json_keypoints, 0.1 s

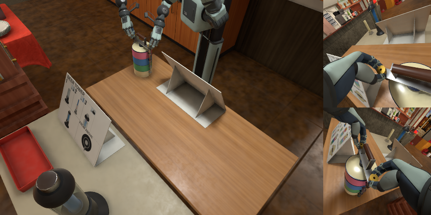R 523 -8 252, -31 20 -93, 53 85 1, 17, tips 13 24 104, 20 53 105, 6 53 106, -8 34 50. L 478 137 251, 34 -14 -93, -41 -91 -1, 17, tips 13 -23 104, 20 -53 105, 5 -51 105, -8 -33 53. Base. Camera 929 1106 979, -31 -55 -77, -89 46 2
{"right": {"points": [561.0, -32.2, 363.3, 513.6, -23.2, 251.9, 533.3, 8.0, 252.2], "thumb": [12.7, 23.5, 104.5], "index": [20.3, 52.7, 105.2], "middle": [5.6, 53.2, 105.9], "ring": [-8.1, 33.8, 50.4]}, "left": {"points": [436.7, 153.9, 362.0, 470.3, 120.1, 250.3, 485.3, 153.4, 250.8], "thumb": [12.7, -22.9, 104.5], "index": [19.8, -52.8, 105.4], "middle": [5.0, -51.1, 104.9], "ring": [-8.0, -33.5, 52.8]}, "base": [0.0, 0.0, 0.000]}

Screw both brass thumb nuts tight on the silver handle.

{"right": {"points": [547.3, -46.4, 364.2, 514.2, -15.2, 252.6, 532.3, -3.0, 252.8], "thumb": [13.7, 37.8, 100.2], "index": [19.0, 46.5, 103.2], "middle": [5.1, 44.7, 102.7], "ring": [-8.1, 33.8, 49.6]}, "left": {"points": [448.8, 170.4, 361.6, 470.7, 130.1, 250.2, 486.7, 144.4, 250.2], "thumb": [13.4, -32.1, 102.3], "index": [18.9, -46.9, 103.7], "middle": [5.0, -46.7, 103.1], "ring": [-8.0, -33.4, 50.9]}, "base": [-0.1, -0.1, 0.000]}
